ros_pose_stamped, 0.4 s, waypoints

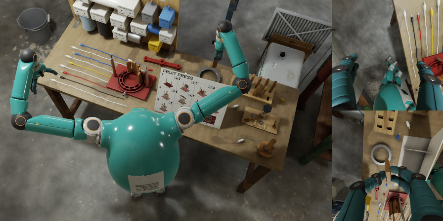R 402 -479 321, -1 -1 -100, -96 27 0, 6, tips 0 -10 144, 12 12 146, -12 13 146. L 361 469 315, 1 0 -100, 64 -77 1, 126, tips 0 75 145, 12 -74 147, -12 -74 147. Base. Camera -593 0 1771, 43 -9 -90, -15 -99 3
right_pose: {position: {x: 0.4020, y: -0.4791, z: 0.3213}, orientation: {x: 0.604, y: -0.797, z: 0.002, w: 0.005}}
right_gripper: {position: 0.0056}
right_thumb: {thumb_x: 0.0000, thumb_y: -0.0103, thumb_z: 0.1445}
right_index: {index_x: 0.0115, index_y: 0.0121, index_z: 0.1461}
right_middle: {middle_x: -0.0115, middle_y: 0.0126, middle_z: 0.1459}
left_pose: {position: {x: 0.3608, y: 0.4694, z: 0.3145}, orientation: {x: 0.940, y: 0.342, z: 0.005, w: 0.002}}
left_gripper: {position: 0.1261}
left_thumb: {thumb_x: 0.0000, thumb_y: 0.0751, thumb_z: 0.1454}
left_index: {index_x: 0.0115, index_y: -0.0740, index_z: 0.1466}
left_middle: {middle_x: -0.0115, middle_y: -0.0740, middle_z: 0.1466}
base: {forward: 0.0000, left: 0.0000, turn_left: 0.000}

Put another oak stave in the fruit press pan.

right_pose: {position: {x: 0.4465, y: -0.3934, z: 0.3276}, orientation: {x: 0.810, y: -0.587, z: 0.001, w: 0.003}}
right_gripper: {position: 0.0000}
right_thumb: {thumb_x: 0.0000, thumb_y: 0.0158, thumb_z: 0.1292}
right_index: {index_x: 0.0115, index_y: -0.0099, index_z: 0.1349}
right_middle: {middle_x: -0.0115, middle_y: -0.0092, middle_z: 0.1359}
left_pose: {position: {x: 0.3608, y: 0.4693, z: 0.3150}, orientation: {x: 0.940, y: 0.342, z: 0.006, w: 0.003}}
base: {forward: 0.0000, left: 0.0001, turn_left: 0.000}
